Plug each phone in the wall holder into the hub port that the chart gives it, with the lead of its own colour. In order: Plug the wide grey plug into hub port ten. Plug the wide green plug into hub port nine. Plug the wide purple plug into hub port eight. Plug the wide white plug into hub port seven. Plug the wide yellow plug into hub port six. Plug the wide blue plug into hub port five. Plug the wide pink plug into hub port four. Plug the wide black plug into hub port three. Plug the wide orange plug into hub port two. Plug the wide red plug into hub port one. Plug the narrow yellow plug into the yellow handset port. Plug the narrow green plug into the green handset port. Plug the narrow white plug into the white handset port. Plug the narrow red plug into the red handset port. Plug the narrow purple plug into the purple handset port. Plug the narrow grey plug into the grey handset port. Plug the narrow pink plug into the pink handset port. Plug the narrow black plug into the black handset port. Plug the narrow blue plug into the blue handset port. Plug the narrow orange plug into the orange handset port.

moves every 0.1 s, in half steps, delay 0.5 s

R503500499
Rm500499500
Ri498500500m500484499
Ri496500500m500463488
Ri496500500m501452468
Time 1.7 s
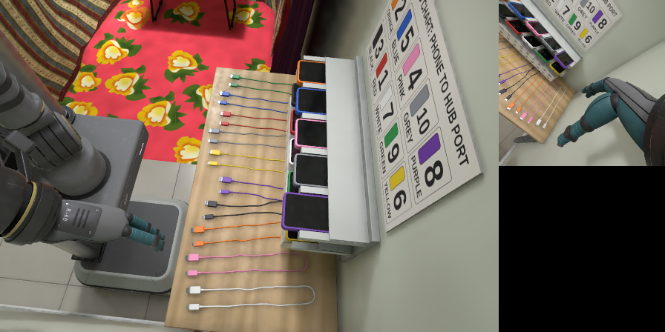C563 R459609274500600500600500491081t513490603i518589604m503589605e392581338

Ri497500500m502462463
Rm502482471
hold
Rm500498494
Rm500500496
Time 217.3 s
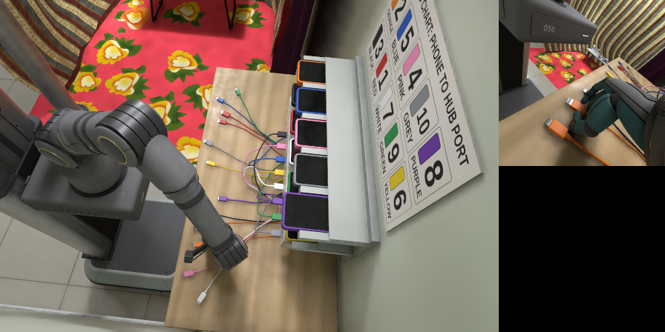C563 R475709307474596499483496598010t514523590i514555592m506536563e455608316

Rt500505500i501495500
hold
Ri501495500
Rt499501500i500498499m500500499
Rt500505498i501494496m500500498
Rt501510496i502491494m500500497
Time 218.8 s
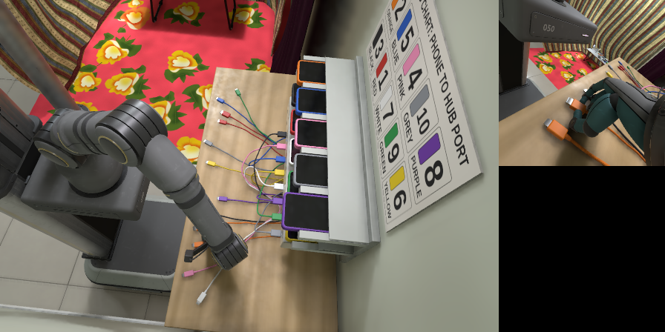C563 R475709308474596499483496598006t515525590i517550592m506536558e455608316

R500474500m500501498
R500482500
hold
hold
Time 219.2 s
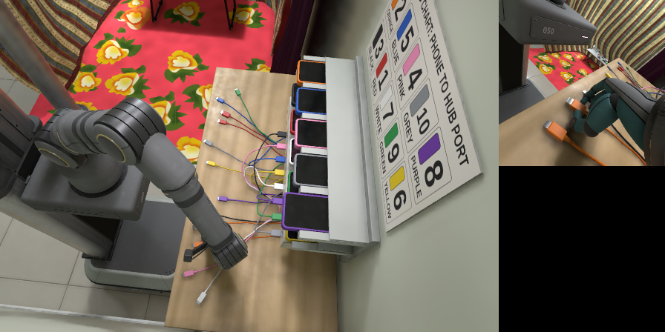C563 R474708308474596500483496598006t515525591i515551592m506536555e455607316

hold
hold
R508474509
R516450520500504500500
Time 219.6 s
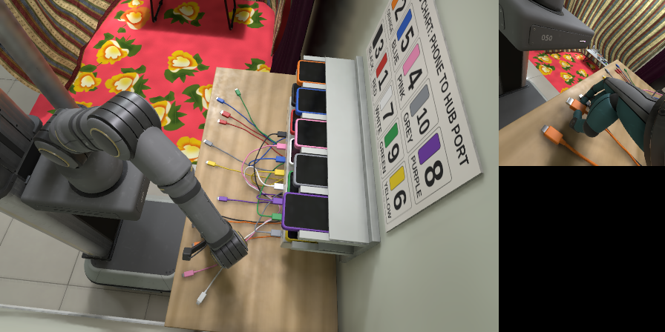C563 R474704308474596500483496598006t515525591i515551592m506537553e453604317

R534428541505524504500
R553424563508544507500
R566428578513564511500i501494497
R571438584515572512500t501507497i501493496
R568452580518576510500t501508496i501492495
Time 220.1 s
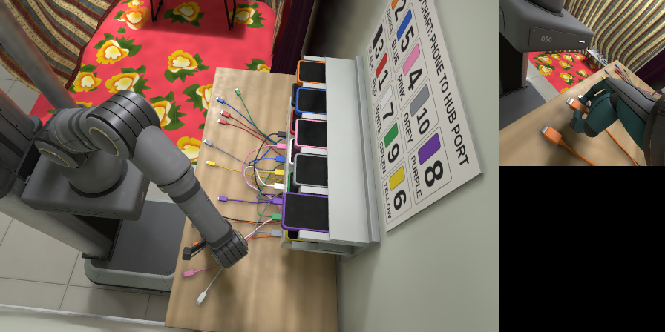C563 R475703308474596500483496598006t515525591i515551592m506537553e453604318

R566462573519578507500t501509496i502491495
R559472567520578505500t501511495i502490494
R555478561518578504500t501512495i502489494
R553484556516578503500
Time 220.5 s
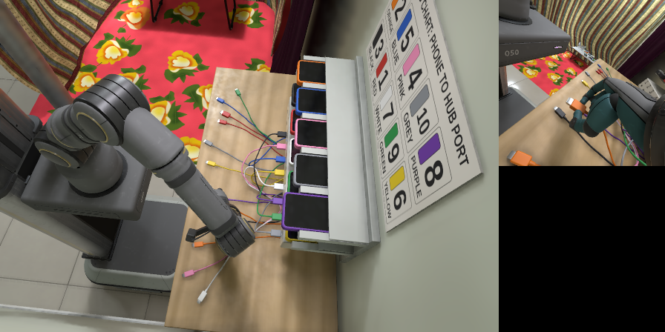C563 R482691317471595508503492600006t515525591i515551592m506537553e449599321

R549488553516580503500
R546490552515580501500
R542494550515580501500
R538496549513580500500
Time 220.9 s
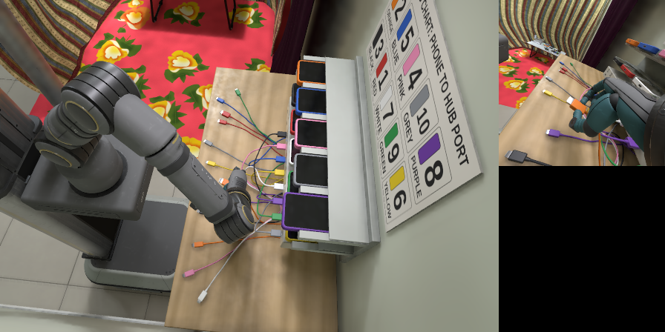C563 R493684330475592529545484588006t515525590i515550592m506537553e446595324

R537498547510580501500
R533500545508576501500
R530502542508572501500
R523504538508564503500
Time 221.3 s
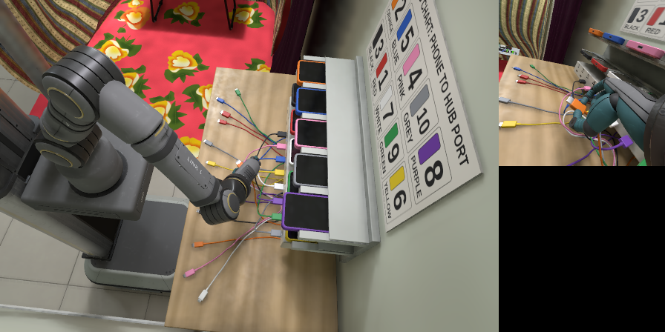C563 R503681340490588546578478558006t515526591i515550592m506537553e440591327

R521504532506558502500
R517502529505554504500
R517502529503550503500
R516502529503546503500
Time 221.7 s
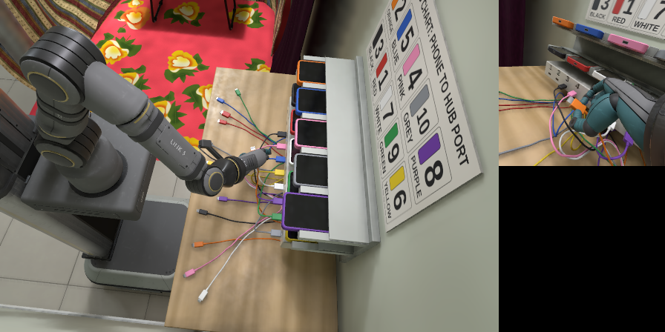C563 R510680348512585551595476517006t515526591i515550592m506537553e434587331

R516502529504546501500
R516502529506546502500t501510495i502492496
R514502528506546502500t500509496i501493497
R514502528506546502500t500507496i501494497
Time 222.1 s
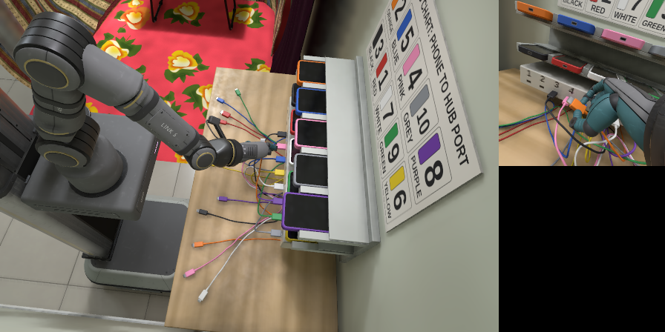C563 R515680354529583547596476482005t515526591i515550591m506537553e431585336

R513504530506548502500t500505497i500496498
R515504531508552503500
R514504534508556503500t501505498
R514504539509562503500t501506498
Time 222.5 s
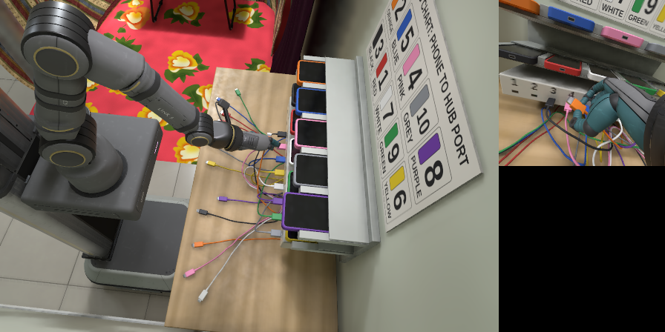C563 R518681359540582540588478458005t515526591i515550591m506537553e431586342

R513508543509568503500t501507497i501494497
R507512547511572504500t501508497i501493497
R503516547513576505500t501509496i501492496
R496518549514578503500t502510495i502491495
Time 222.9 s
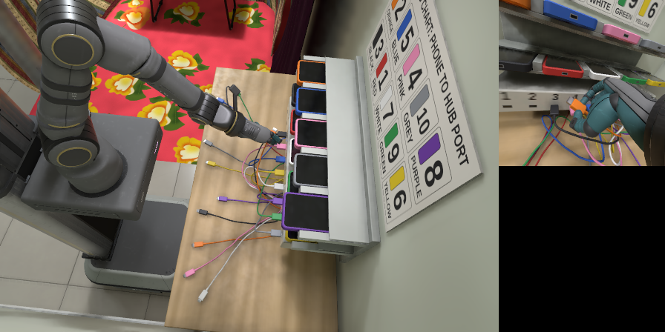C563 R521681364549582531574481435006t515526590i515551592m506537553e432587349

R489524549514578503500t502511495i502489495
R483532549513574500500
R484542545513564500500
R499548534508544501500
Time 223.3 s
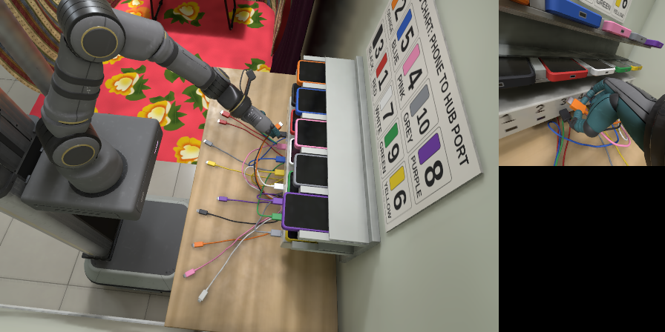C563 R524682370557581516545486412006t515526590i515551592m506537553e437592358

R517546519t501510496i502491495
R521532507t501506497i501495497
R515516501t501505498i501496498
R506504500501500498500
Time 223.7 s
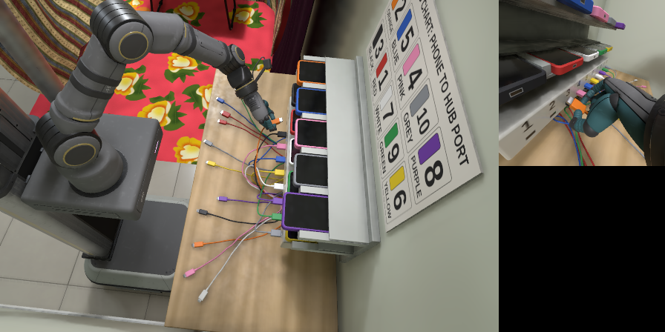C563 R523685378559581497503493400006t515526590i515550592m506537553e445602367

R503500499
hold
hold
hold
